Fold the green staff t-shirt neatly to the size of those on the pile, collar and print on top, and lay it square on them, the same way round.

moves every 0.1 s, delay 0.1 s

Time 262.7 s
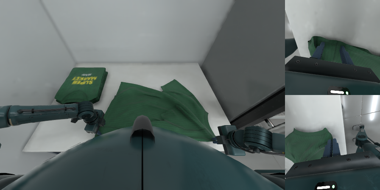C552 R591641286500597522501522403004e635539237 L441653306500600500514500599050e382561276 E500552

R500508498499501500500
R500504499
hold
hold
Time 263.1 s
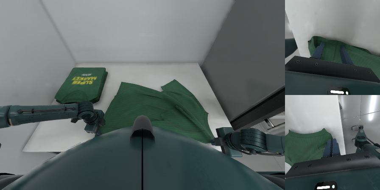C552 R591645286500598521500521402004e635540241 L441653306500600500514500599050e382561276 E500552

hold
hold
R500505498500500500521
R501509496500499500531 L500500500
R501504496 L501491500500501500500
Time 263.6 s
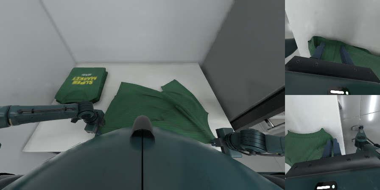C552 R591647285500598521500521402012e635540241 L441653306500600500514500599050e382561276 E500552

R502496497500500500524 L501481501501503500500
R504491498499498499500 L500476502501504500500
R505488499499495499500 L499476502500504500500
R504482501499493499500 L500477503500504500500
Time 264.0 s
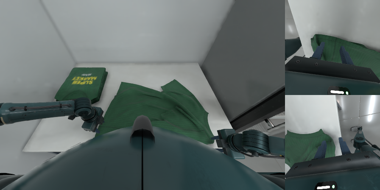C552 R592645284500598520503520402040e635540239 L441645306500600500518500598050e380558275 E500552

R504477502498493499500e500491482 L500479504500504500500e498494499
R503476502498493498500 L500480505501508501500e499491502
R502477501498492498510 L501481506502513502500
R501478505500489498500 L501481509503515502500
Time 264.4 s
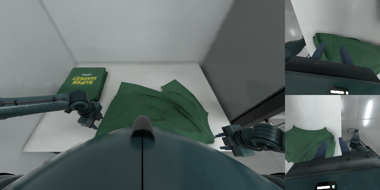C552 R594635284500598518514517403041e635537231 L441636308499600501528499596050e379555275 E500552

R500481507501486497500 L502481510503515502500
R498482511502485496500 L502481513503515502500
R497483514502484496500 L503482514503515502500
R496483518502484496500 L504482516503515502500
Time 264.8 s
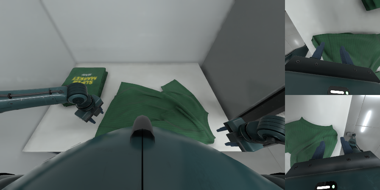C552 R594627288501598519534518408050e635535227 L442627313497600506549496587050e379551277 E500552

R495483521502485496500 L504482517503515502500
R493484524502485496500 L505483519504515502500
R492484527502484496500 L505483520504515502500
R491484531502484496500 L506483522503514503500
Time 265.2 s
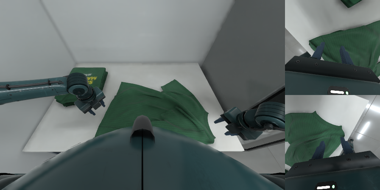C552 R591619297502597522556518419050e635536231 L444620320497599512568493573050e380548280 E500552

R490484534502484496500 L506484524503514503500
R488485538502484496500 L507484526503515502500
R487485540502484496500 L507485527503515502500e508490512
R486486542502484496500 L508485529504515502500
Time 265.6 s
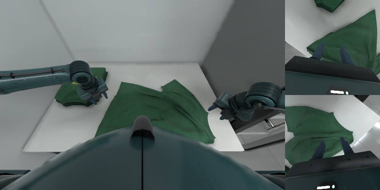C552 R586613313502597526575516435050e635538243 L447613331496598517582493556050e383545285 E500552

R485486544502485496500 L508486529504515502500
R483486547502485496500e489498543 L509486531503515502500
R483487549502484496500 L509487532503515502500
R482487551503484496500 L509488533504515502500
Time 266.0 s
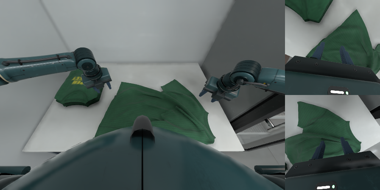C552 R579606332501596528589512455050e631539261 L451606344498598522593494536050e388542290 E500552

R482489548502486497500 L509489531504514502500
R488493531501491498500 L506493520502508501500
R495497511 L502497507
hold
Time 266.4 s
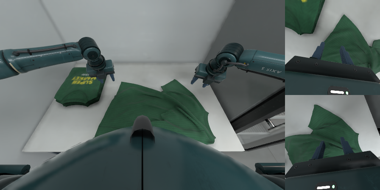C552 R573603348500595530595509471050e624538276 L454603354500597525598495521050e393540295 E500552

hold
hold
hold
R501501499 L500501500
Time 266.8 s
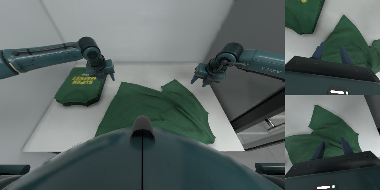C552 R573602348500595530595509471050e624538277 L454602354500597526598495521050e393540295 E500552

R501501499
L500501500500501500500
hold
L500500500500500500500
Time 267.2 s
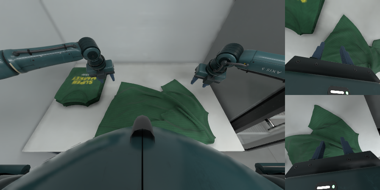C552 R573603348500595530595509471050e624538276 L454603354500597526598495520050e393540295 E500552

hold
R500500503501499500495 L500500502
R499500509 L501500506501501500500
R497500516502498499500 L503500512501502500500
R496500523503497498500 L505500518501503501500e510497508
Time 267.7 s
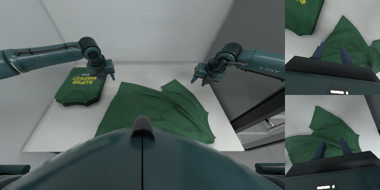C552 R573603351500595532595509472045e623538277 L454603356500596527598494519050e394541296 E500552

R495500529504496498500 L506500523502504502500e513496510
R494500534504495497500 L507499526503505502500
R494500537504495497500 L507500528503506501500
R494500538505495497500 L507500529503506501500
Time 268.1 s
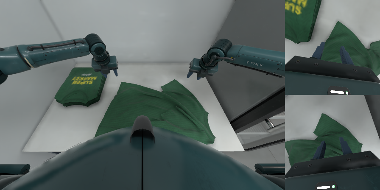C552 R571603364501593537597507479045e618539285 L457603366500596529599496513050e399540300 E500552

R494500538505495497500e480500521 L507500529503505501500
R493500538505495497500e479500520 L507499529503505502500
R493499538505495497500e478501519 L507499528503505502500
R493500537505495497500 L507499528504505501500
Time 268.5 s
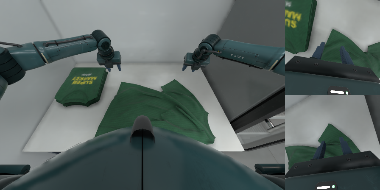C552 R568603380502590543599504486045e609540294 L460603378501595533600498504050e407541305 E500552

R494500535504495498500 L507500527503505501500
R495500532504496498500 L506500524503505501500
R496499526504497498500 L505500519502504501500
R496499518503498498500 L503500514502502501500
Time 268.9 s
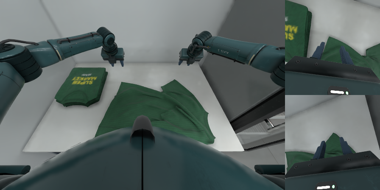C552 R566604395502588548600501493045e599542301 L463603389502593536600499497050e416542309 E500552

R498499511502498499500 L502500509
L501499504501501500500
hold
hold
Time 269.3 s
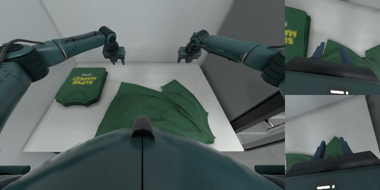C552 R565603399502587550600500496045e595542304 L463603393502593537600500495050e420543310 E500552

hold
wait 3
R499500501
hold
hold
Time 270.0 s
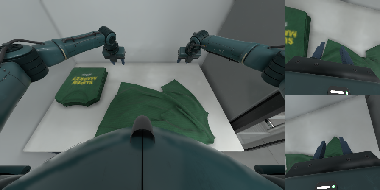C552 R565603399502587550600500495045e595542304 L463603393502593538600500495050e420543310 E500552

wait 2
R500503500e500502500 L501503500e500501500
R500509500e500509500 L501510500e501509501
R500516500e500516500 L500517500e500517500
R500523500e500520500 L499523500e500521500
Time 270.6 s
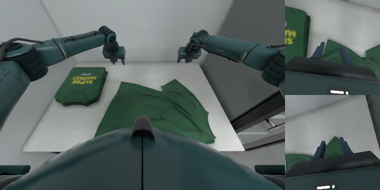C552 R565603399502587550600500495045e595542304 L464603393502593538600500495050e420542310 E500552

R500526500e500523500 L500525500e501523500
R500523500e500522500 L500523500e501522500
R500518500e500519500 L500519500e500518500
R500518500e500518500 L500518500e500518500
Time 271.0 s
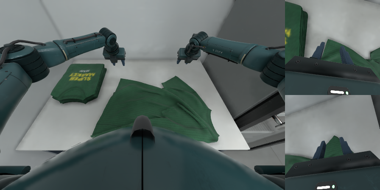C552 R565605399502587550600500495045e594543304 L464605392502593537600500495050e420544310 E500552

R500518500e500518500 L500517500e500518500
R500517500e500517500 L500517500e500517500
R500516500e500517500 L500516500e500516500
R500516500e500516500 L500516500e500516500
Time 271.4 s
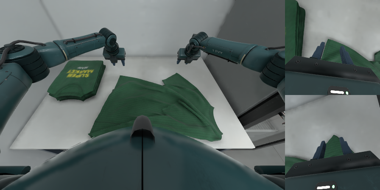C552 R565605399502587550600500495045e594543304 L464605393502593537600500495050e420544310 E500552

R501515500e500515500 L500516500e500516501
R500517500e500517500 L500518500e500518500
R500516500e500517500 L500516500e500517501
R500518500e500518500 L500518500e500518500
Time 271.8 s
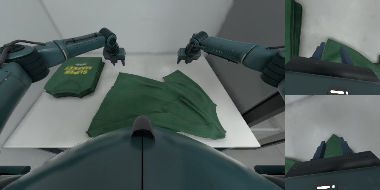C552 R565605399502587550600500495045e595543304 L464605393502593538600500495050e420543310 E500552

R500516500e500518500 L500516500e499518500
R500512500e501515500 L500511500e499514500
L500504500
hold
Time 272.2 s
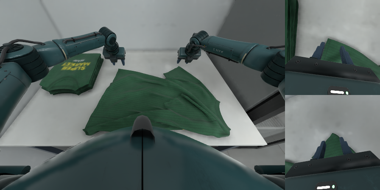C552 R565603399502587550600500495045e595542304 L464603393502593537600500495050e420542310 E500552

hold
hold
hold
R499498495499499500495 L498499493499498499500
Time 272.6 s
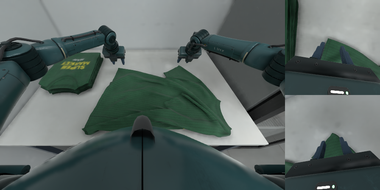C552 R565603399502587550600500495045e595542304 L464603393502593538600500495050e420542310 E500552

R498494489498498499500 L497497485498495499500
R497490481497496498500 L494494477497492498500
R497488476495495498500 L493493470496489497500
R496486471494494498500 L491492463495487496500
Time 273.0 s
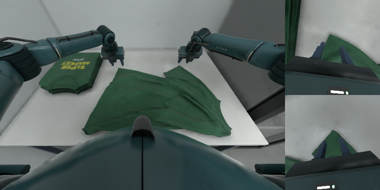C552 R564600394502588548600498499040e598540302 L462601387501594535600498502050e415541308 E500552

R495484469494493497500 L490492459494485495500
R495486467493493497500 L489492457494484495500
R496489468493493497500 L490494459494484495500e476494486
R496492469492492497500 L490496460493484495500
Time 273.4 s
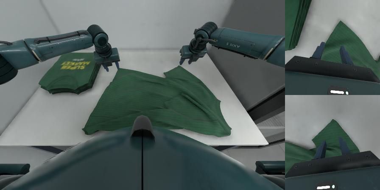C552 R562594381501592540599495509040e605535298 L458598370500596529597493523050e403539303 E500552

R496494470492492497495 L489498461493484495500
R496497472493492498500 L489499463494484496500
R497500473494492498500 L489501463495483497500
R497501473494491499500 L489502465495482498500
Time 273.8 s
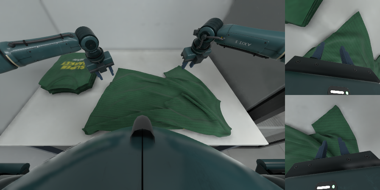C552 R561591368501595531597492521035e609533294 L453596354501598521588489546050e393538296 E500552

R497501473493491499500 L489503466495481498500
R497502474493491499500 L489504466495481498500
R497503475494491499500 L489505467496481498500
R497503476494491499500e505496495 L488506468496481498500e486499484
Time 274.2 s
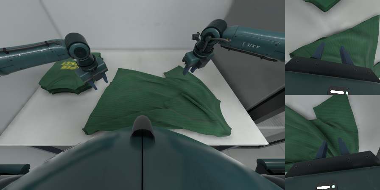C552 R559592357499598522594493534035e612533291 L448597339499599515572490569050e386539289 E500552

R498503476493491499500 L488507469495481498500
R498504477493491499500 L489508470495482498500
R498506478494491499500 L489510470495482498500
R498507478494491499500 L489510472496481498500
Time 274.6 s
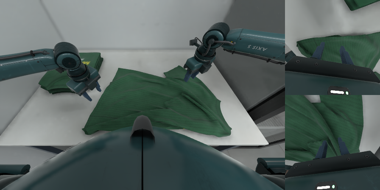C552 R558593346499599513588495547035e614532289 L443600325498600509549493587050e380539281 E500552

R499508479494492498500 L489511473496482498500
R499509481494492499500 L490512476496483499500
R499509485495493499500 L491511480496486499500
R499508489496495499500 L493509485497489499500
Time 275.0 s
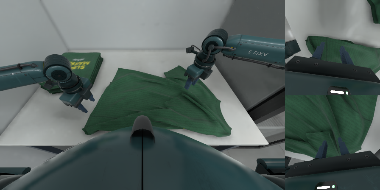C552 R558596338499600504581498558035e616533287 L439605314499600503524497597050e375541273 E500552

R499506492497496499500 L495506490498492499500
L498503495
hold
hold
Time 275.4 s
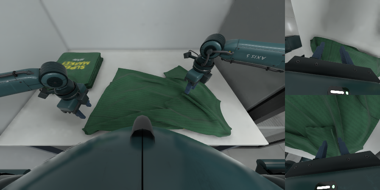C552 R557599334500600500577500563035e616534288 L436607309500600500512500599050e373542269 E500552

hold
R500505499500499500490 L499506500501501500496
R500511498500498500500 L498511499501502500500
R501514497500498500500 L498513498501503500500
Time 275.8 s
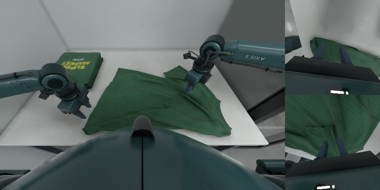C552 R557600334500600500577500564026e616534288 L436609309500600501513499599046e373542269 E500552

R501513498500498500500 L499512499501503500500
R500513499500498501500 L499511499501504500500
R500513499500498500500 L500510500501503500500
R500513499 L500509500501502500500
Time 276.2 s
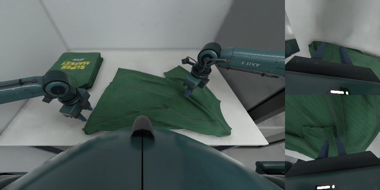C552 R557606333500600500575500566025e616537287 L436614308500600502518498598046e373544268 E500552

R500512500500499500500 L500508500
R500512500 L500507500
R500512500 L500507500
R500511500 L500506500
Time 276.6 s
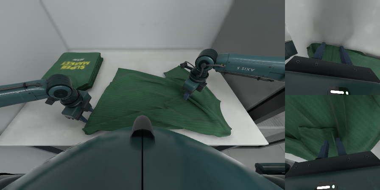C552 R557611333500600500574500567025e615539288 L436617308500600502519498598046e373545268 E500552

R500510500 L500505500
R500506500 L500503500
hold
R500500501
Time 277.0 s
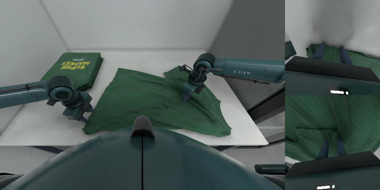C552 R557615333500600500574500567025e615541288 L436619308500600502519498598046e373545269 E500552

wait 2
R501496500
R501493501
R502495503
R503500503500500500495 L500502500501499500490
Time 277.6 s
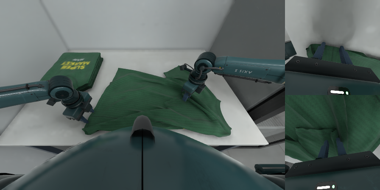C552 R558613333500600500574500567025e615540288 L436619308500600502519498598046e373545269 E500552

R503503503 L500502502501499500490
R503504502500500500490 L500502504500500500490
R502503502 L500502505500500500492
R502502502 L500502505501500500490
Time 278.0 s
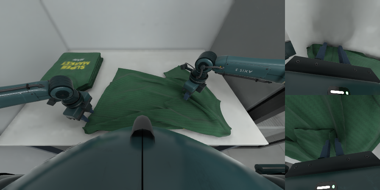C552 R559614334500600500574500567014e615540288 L436619309500600502519498598035e373546269 E500552

R501502502 L501502505501500500490
R500504501 L501502505500500500490
Re499499501 L500502505500500500493
R500502500500500500493 L500502505501500500492
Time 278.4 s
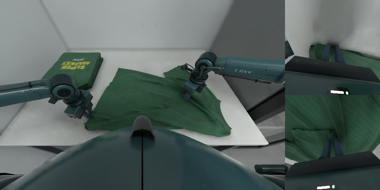C552 R560615335500600500574500567014e615541288 L436619311500600502519498598015e374546270 E500552

R500501500500500500493 L501502505501500500494
L501502505
R500500500500500500495
hold
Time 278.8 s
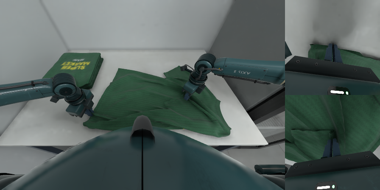C552 R559616335500600500574500567005e615541288 L436619313501600503519497598005e375546271 E500552

hold
hold
hold
R500495499500499500500 L499499500500499500500
R500489498500497500500 L499496499
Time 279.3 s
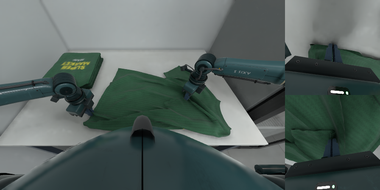C552 R559616335500600500574500567003e615541288 L437619313501600503519497598005e375546271 E500552

R500482496500494500500 L500492498499499500500
R499476495500492500500 L500487496499499500500
R499470494500491500500 L500484496
R500467492500489500500 L500482496499498500500
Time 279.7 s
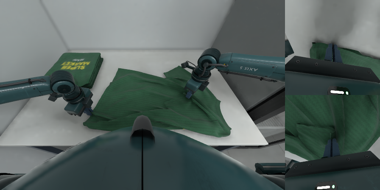C552 R559609333500600500568500573003e617538286 L436616312501600502518498598005e374545270 E500552

R500466492499489500500 L500482495
R500466492499489500500e502484496 L500482495499498500500
R499469493500490500500 L500484496e499491499
R499473494500491500500 L500486496499499501500
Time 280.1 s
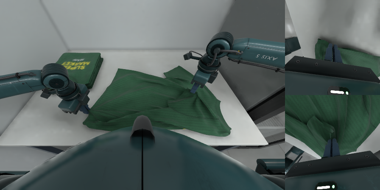C552 R559594330500600500556500583002e619532284 L436608310501600501515499599005e373543269 E500552

R500480496500493500500 L500489497
R500486497499496500500 L500493499499499500500
R500493498500498499500 L500496499
hold
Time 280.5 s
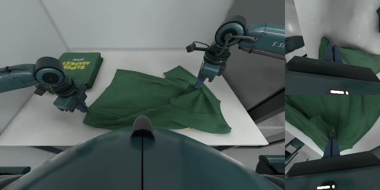C552 R559584328500600500547500588002e619529282 L436603309500600500514500599005e373540269 E500552

R500500500500500500500 L500500500
hold
hold
hold
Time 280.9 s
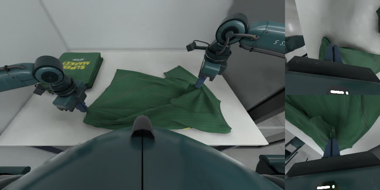C552 R559584328500600500547500588002e619528282 L436603309500600500514500599005e373540269 E500552

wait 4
L499507500500499495500
L498514500500499490500
R500500500 L498517500499499488500
L499516500499499489500
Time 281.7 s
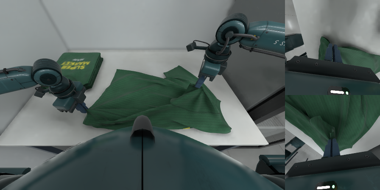C552 R559584328500600500547500588002e619528282 L436606309507600499513500599005e371540265 E500552

L499514501499499489500
L499512501499499488500
L499511500499499488500
L499510500499499489500
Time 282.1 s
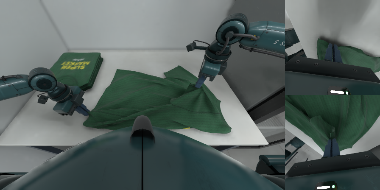C552 R559584328500600500547500588002e619528282 L436612309524597498511500599004e369542259 E500552

L499508500499499489500
L500505500499499488500
L501503500499498488500
L500502500499498489540
